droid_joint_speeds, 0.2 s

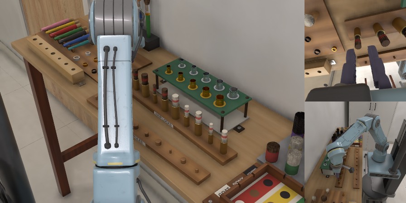R joints -49 35 6 75 -28 84 31, 418 461 108, 0 -1 -100, -1 -100 1, 19. Torso joints 404. Base. Camera -193 -477 765, 48 64 -60, 78 -63 -5

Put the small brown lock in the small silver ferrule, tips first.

[-0.03, 0.02, 0.00, 0.00, 0.00, -0.03, 0.04, 0.73, 0.000, 0.000, 0.000, 0.00]
